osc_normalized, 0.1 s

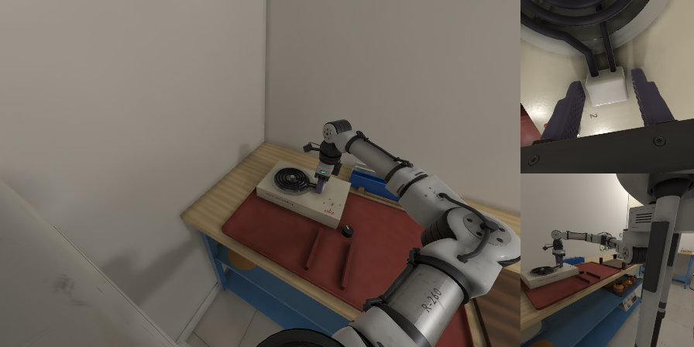R 801 100 89, 0 1 -100, 100 -1 0, 49. Base. Camera 244 43 566, 67 39 -63, 50 -87 0

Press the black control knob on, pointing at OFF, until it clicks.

[-0.010, -0.011, 0.113, 0.001, 0.001, -0.013, 0.12, 0.000, 0.000, 0.000]
